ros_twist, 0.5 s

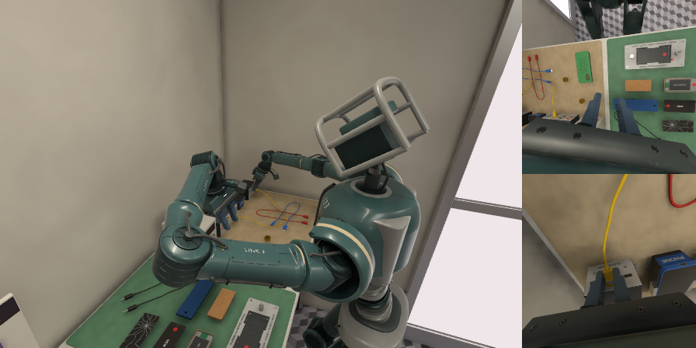R 669 -419 58, 33 9 -94, -25 97 1, 16. L 374 158 287, -18 -25 -95, 2 97 -26, 28. Base. Camera -66 694 775, 48 -77 -43, -84 -54 3

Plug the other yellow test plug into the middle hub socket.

right_twist: {linear: {x: -0.002, y: 0.000, z: 0.000}, angular: {x: 0.00, y: 0.00, z: 0.01}}
right_gripper: {position: 0.032}
left_twist: {linear: {x: 0.000, y: 0.000, z: 0.000}, angular: {x: 0.00, y: 0.00, z: 0.00}}
left_gripper: {position: 0.028}
cmd_vel: {linear: {x: 0.000, y: 0.000}, angular: {z: 0.000}}
